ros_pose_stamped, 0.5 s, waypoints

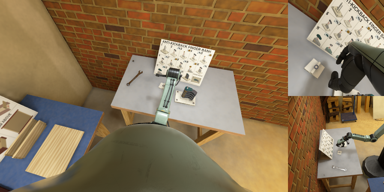R 719 -170 947, 2 -4 -100, 94 -33 3, 15, tips 22 32 128, 23 80 131, 8 53 89, -13 48 80. Base. Camera 99 4 1709, 53 3 -85, 5 -100 0
pose: {position: {x: 0.7193, y: -0.1697, z: 0.9473}, orientation: {x: 0.815, y: 0.579, z: -0.003, w: 0.021}}
gripper: {position: 0.0150}
thumb: {thumb_x: 0.0223, thumb_y: 0.0322, thumb_z: 0.1284}
index: {index_x: 0.0232, index_y: 0.0800, index_z: 0.1306}
middle: {middle_x: 0.0081, middle_y: 0.0527, middle_z: 0.0893}
ring: {ring_x: -0.0134, ring_y: 0.0483, ring_z: 0.0799}
base: {forward: 0.0000, left: 0.0000, turn_left: 0.000}

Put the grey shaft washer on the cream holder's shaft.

pose: {position: {x: 0.7412, y: -0.1315, z: 0.8835}, orientation: {x: 0.833, y: 0.553, z: 0.005, w: 0.007}}
gripper: {position: 0.0149}
thumb: {thumb_x: 0.0224, thumb_y: 0.0320, thumb_z: 0.1285}
index: {index_x: 0.0234, index_y: 0.0801, index_z: 0.1301}
middle: {middle_x: 0.0082, middle_y: 0.0527, middle_z: 0.0894}
ring: {ring_x: -0.0134, ring_y: 0.0484, ring_z: 0.0799}
base: {forward: -0.0001, left: 0.0000, turn_left: 0.000}
